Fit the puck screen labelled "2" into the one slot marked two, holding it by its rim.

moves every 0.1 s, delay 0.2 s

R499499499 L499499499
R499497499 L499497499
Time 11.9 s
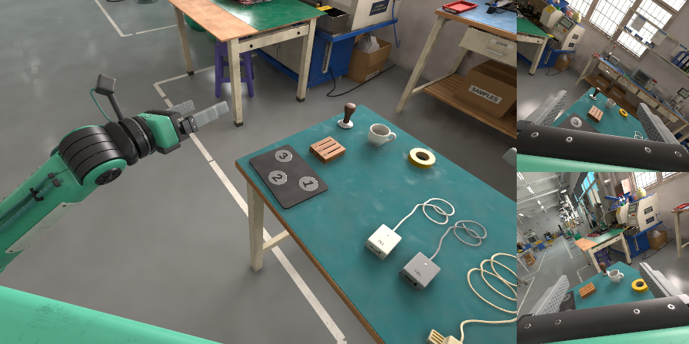C549 R615575327482507598597519516110e653583185 L477575361570507571568461438110e367614279

R500492499e500493501 L499493499e500494500
R500486499e500487500 L500487499e501487500
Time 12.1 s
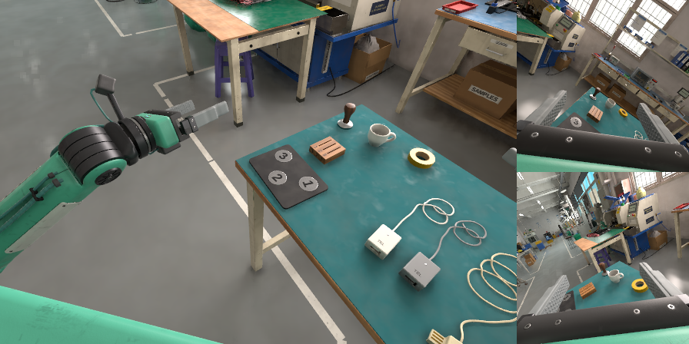C549 R615575327482507598597519516110e653583185 L477574361570507571568461438110e367613280

R499481498e500481500 L500480499e501481500
R499476498e501477501 L499475499e500478502
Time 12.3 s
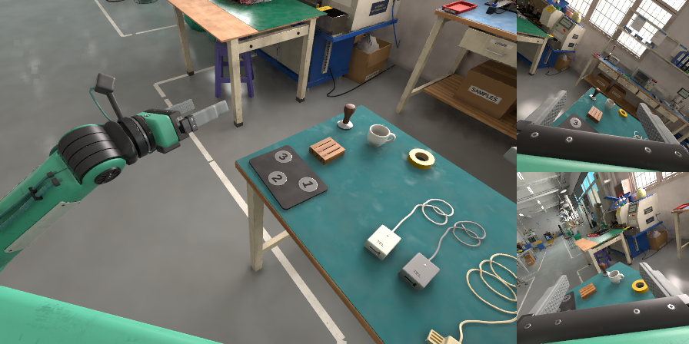C549 R615575327482507598597519516110e653583185 L477574361570507571568461438110e367613279

R499472499e502475501 L499473499e499476504
R499475499e501477501 L499476499e500477502
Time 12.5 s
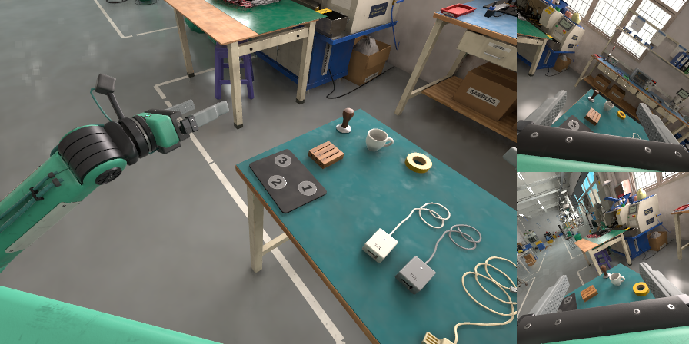C549 R615574327482507598597519516110e653584185 L477573361570507571568461438110e367614280

R500477499e501478501 L499478499e500478501
R500479499e500479501 L499479499e500480500
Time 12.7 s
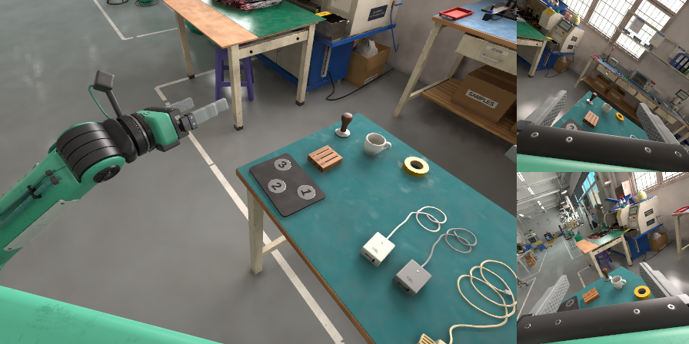C549 R614574327482507598597519516110e653582185 L477573361570507571568461438110e367613280

R500479499e500479501 L500479499e501480500
R499477499e500478501 L500478499e501479501
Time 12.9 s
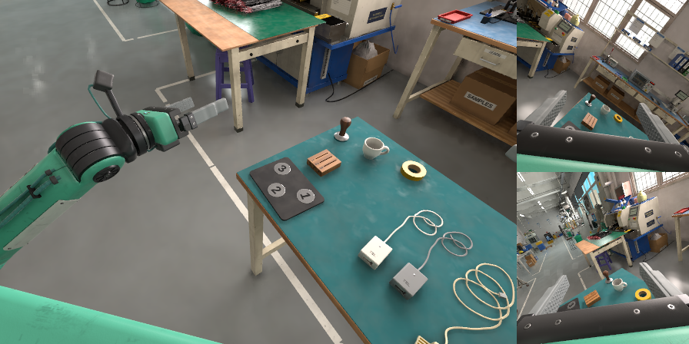C549 R615574327482507598597519516110e653582185 L477573361570507571568461438110e367613280

R499477499e500478501 L499477499e500478500
R499477498e500478501 L499477499e500478500
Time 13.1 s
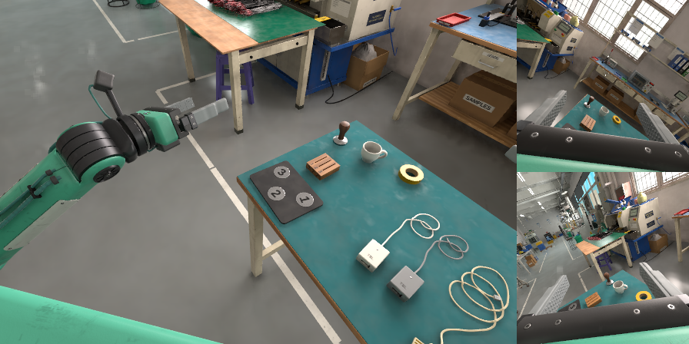C549 R615574327482507598597519516110e653582185 L477573361570507571568461438110e367613281

R500477498e500477500 L499478499e500478500
R500477499e501477501 L499477499e500478501
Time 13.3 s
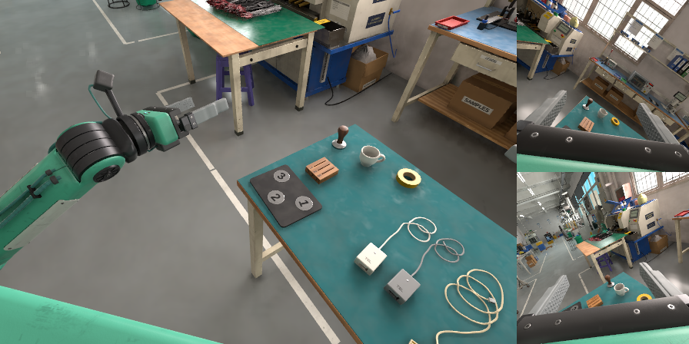C549 R615574327482507598597519516110e653584185 L477573361570507571568461438110e367614280

R500478499e501479501 L499478499e500479500
R499479499e500480501 L499479499e500480500
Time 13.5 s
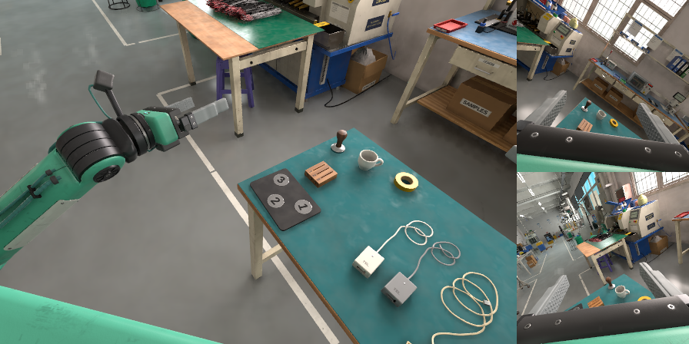C549 R615574327482507598597519516110e653582185 L477573361570507571568461438110e367613281

R499482499e500482500 L499483499e501482498
R499487499e499486500 L499488499e501485496
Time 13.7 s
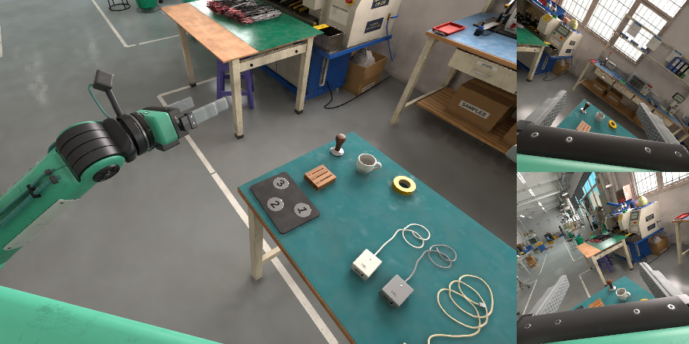C549 R615574327482507598597519516110e653582185 L477573361570507571568461438110e367613280

R499494498 L500494498
hold
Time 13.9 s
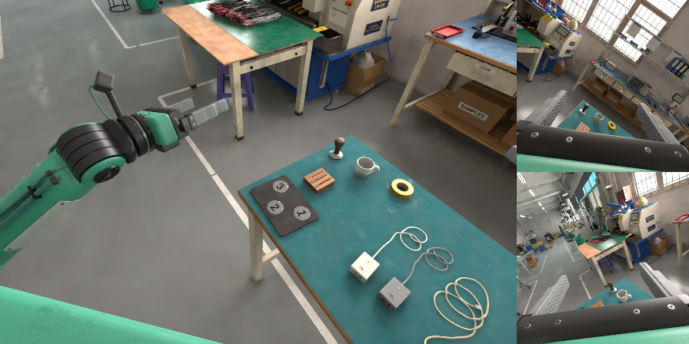C549 R615575327482507598597519516110e653583185 L477574361570507571568461438110e367613279

R500499499
L499498500
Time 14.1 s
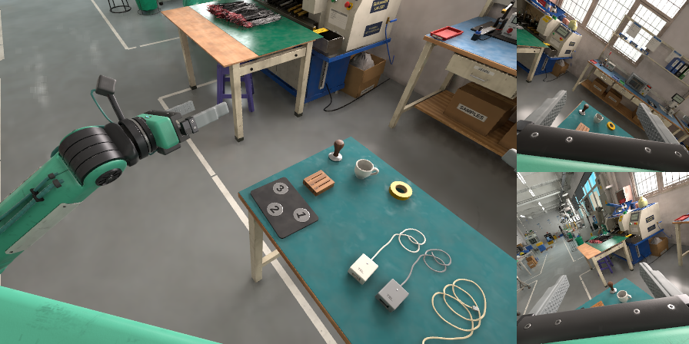C549 R615576327482507598597519516110e653584185 L477575361570507571568461438110e367614279

hold
R498499499
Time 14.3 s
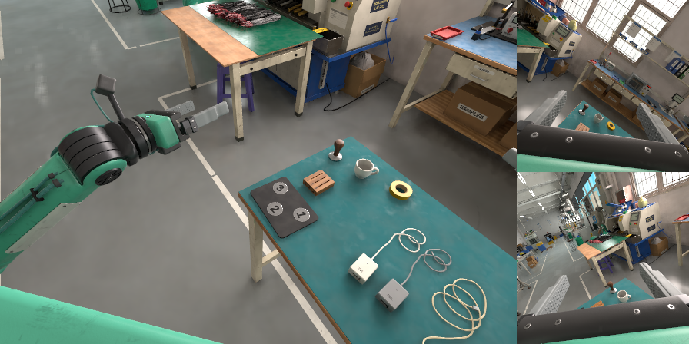C549 R615575327482507598597519516110e653583185 L477575361570507571568461438110e367614279

R493504501498500503500
R486510504495500506500
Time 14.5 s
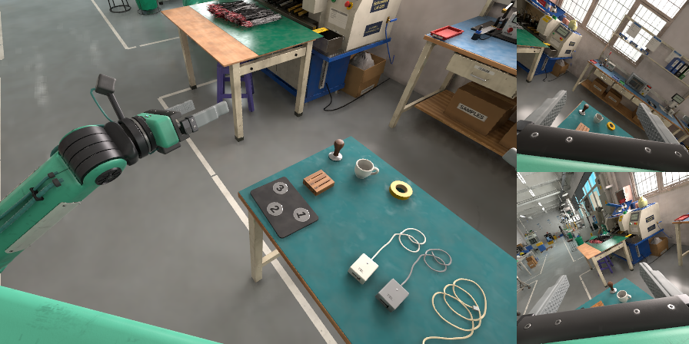C549 R614576327482508598597519516110e653583185 L477575361570507571568461438110e367614279

R476518509492500510500
R469525512489500514500
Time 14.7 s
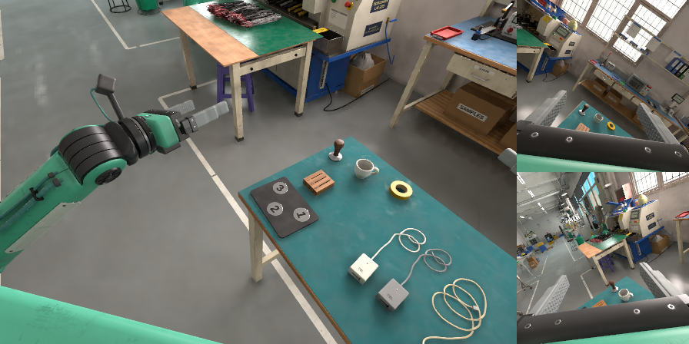C549 R612578328482510598596524515110e653585188 L477575361570507571568461438110e367614280

R467528513487501516500
R466529513486502516500e496531536
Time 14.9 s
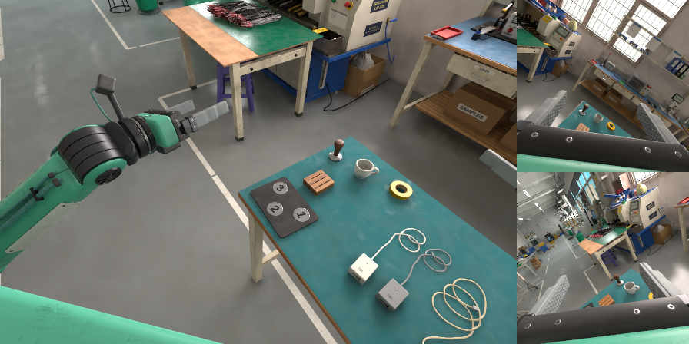C549 R605583331480516597593535513110e654588194 L477575361570507571568461438110e367614280

R464530513486502516500e487544539
R458534515484503518500e478554545
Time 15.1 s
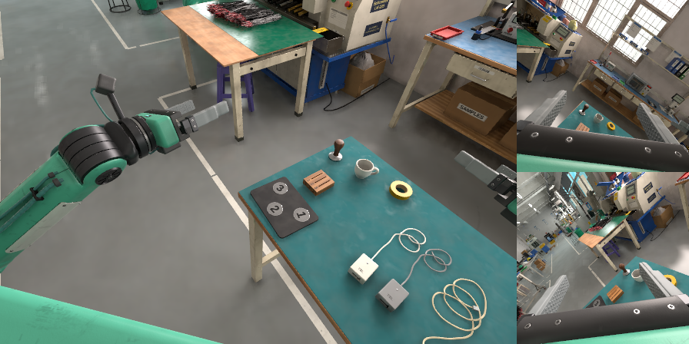C549 R598590334480523595588547507110e654594201 L477575361570507571568461438110e367614279

R454538517482504520500e469558550
R451539519480505521500e461557552
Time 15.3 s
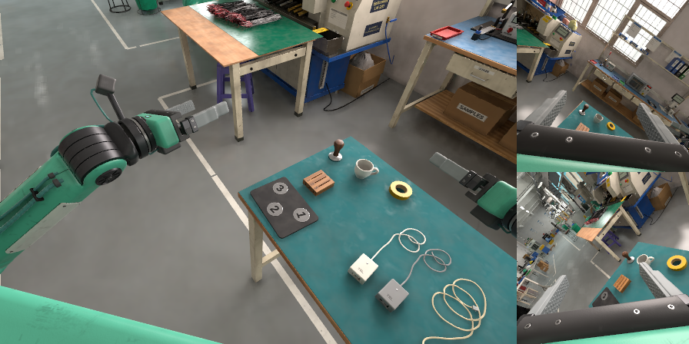C549 R589597337478531592581558499110e649606211 L477575361570507571568461438110e367614279

R451539519480507520462e455551550
R453537518480508520500e452543547
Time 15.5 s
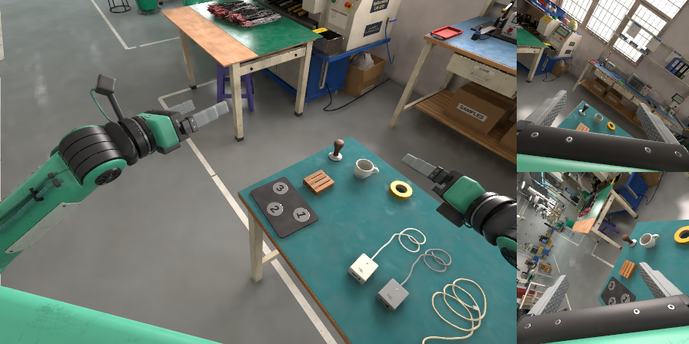C549 R579606341476541588571569487110e641619222 L477575361570507571568461438110e367614279

R456537517480509519500e451537542
R457536517480511518500e449531539
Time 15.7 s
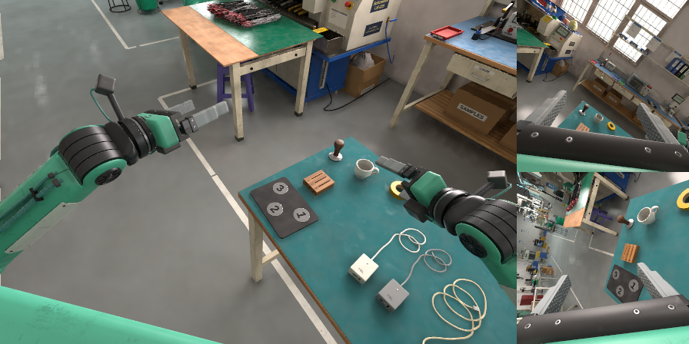C549 R569614346474550583559576472083e630628232 L477575361570507571568461438110e367614279

R459535518480512517500e448525536
R460535518479513516500e447521533
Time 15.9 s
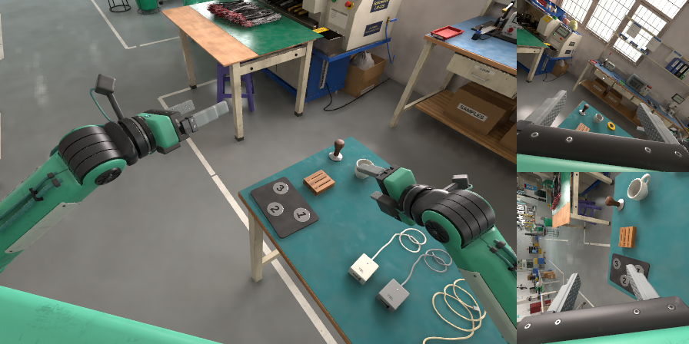C549 R559622350473559576545578456072e619635240 L477575361570507571568461438110e367614279

R461535516479514515500e448517530
R463533516480515514500e450512528
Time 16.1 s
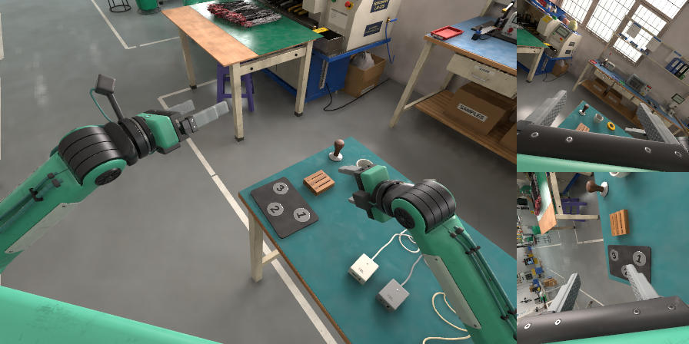C549 R551630354472567569531574441072e608640247 L477575361570507571568461438110e367614279

R466532515480516513500e451508525
R468531515480516512500e452505524
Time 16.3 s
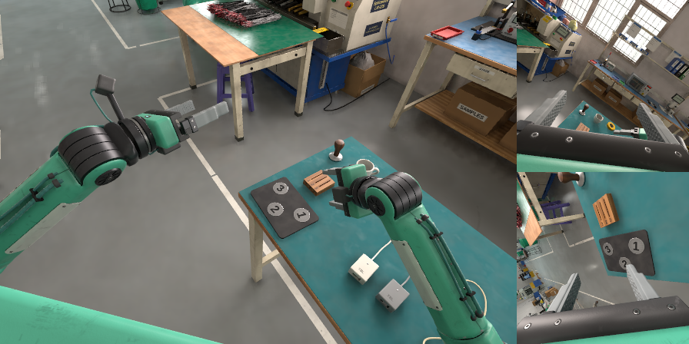C549 R541640359472576559512564424072e597643253 L477575361570507571568461438110e368614279

R470531515480517511500
R472531514480519511500
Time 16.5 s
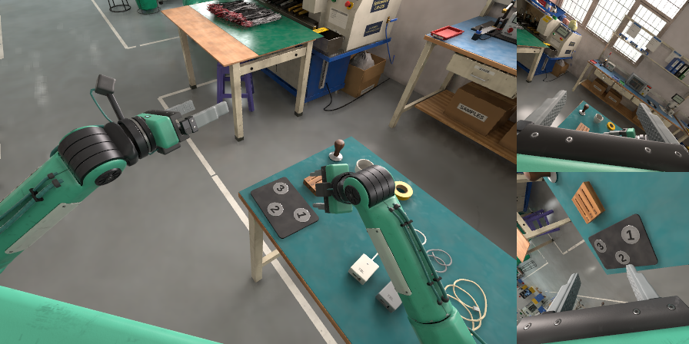C549 R534647362472582551497552415072e587644258 L477575361570507571568461438110e368614279

R474530513481520510500
R476529512483521509500
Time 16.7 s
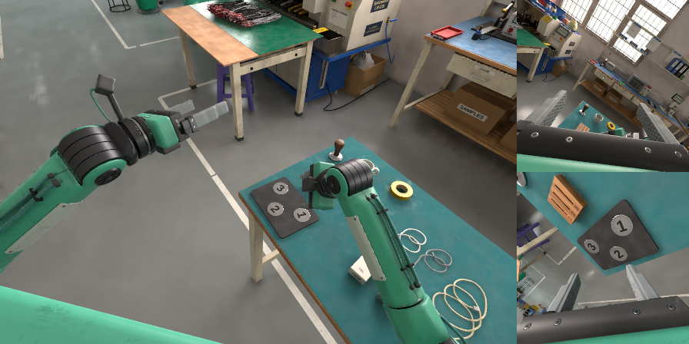C549 R527654366472586542480537409072e577644262 L477575361570507571568461438110e368614279

R478528511485522508500
R480528509487524509500
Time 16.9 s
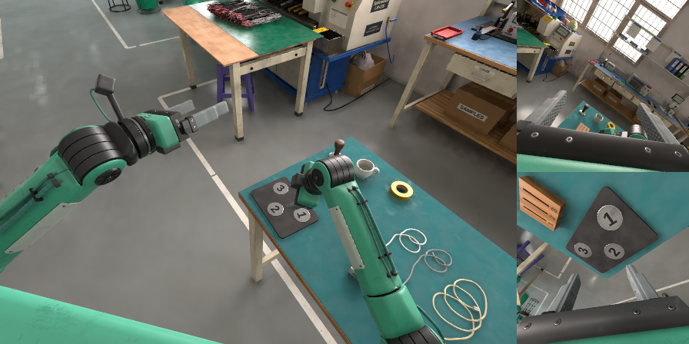C549 R523658368472589536468527409072e568643266 L477575360570507571568461438110e368614279

R484526508490525509500
R489522506492522507500
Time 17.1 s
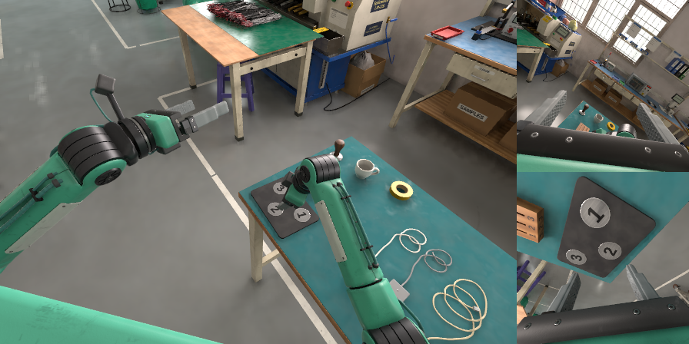C549 R519665370472591532450515414072e561642267 L477575360570507571568461438110e368614279

R492518504494518506500e493497503
R495515503497513504500e500498502
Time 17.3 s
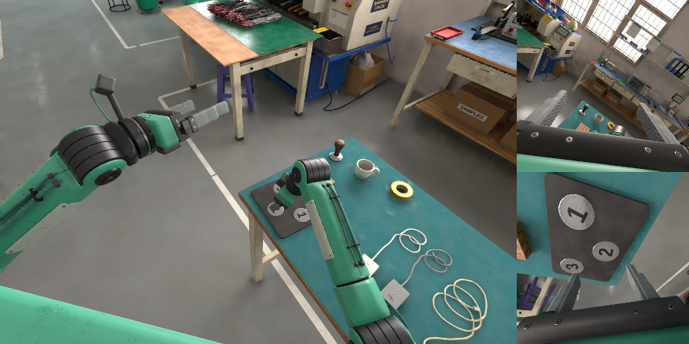C549 R516670372472591530436506424072e556642268 L477575360570507571568461438110e368614279

R498514502498509502500
R498511500
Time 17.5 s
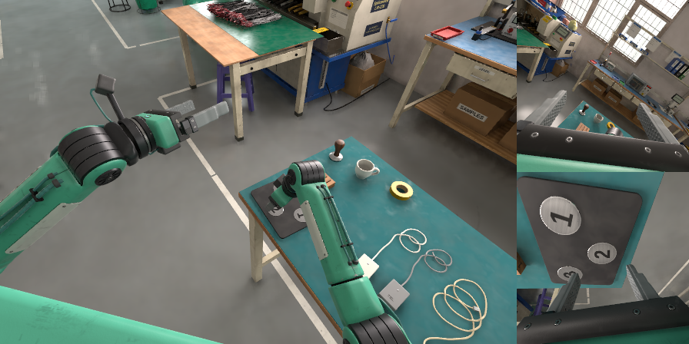C549 R515674373473591531428502431072e556642268 L477575360570507571568461438110e368614279

R499508499
R500504499
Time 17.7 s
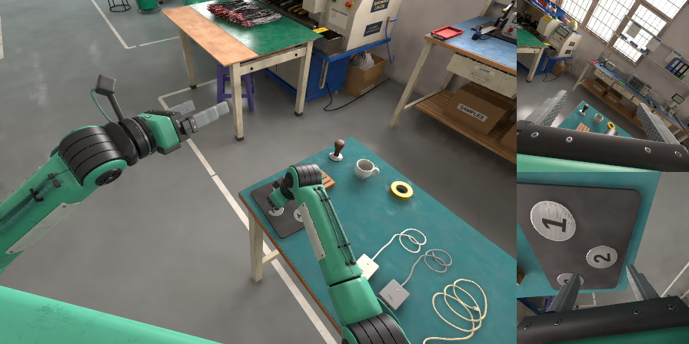C549 R514677373473591531425500434072e554642268 L477575360570507571568461438110e368614279

hold
hold
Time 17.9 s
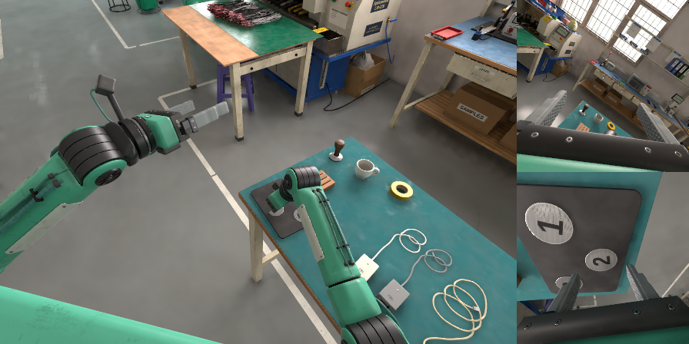C549 R514678373473591531425500434072e555642268 L477575360570507571568461438110e368614279

hold
hold
hold
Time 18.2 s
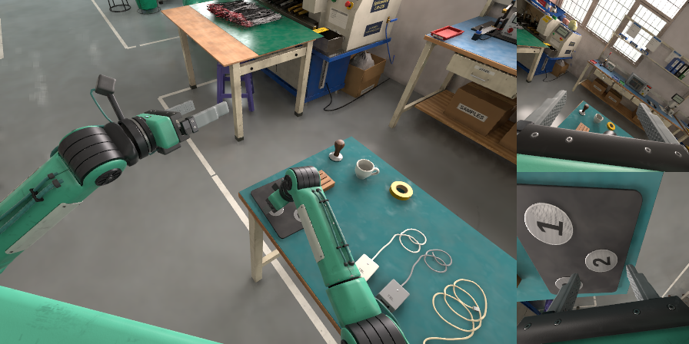C549 R514678373473591531425500433072e554642268 L477575360570507571568461438110e368614279

R502498498
hold
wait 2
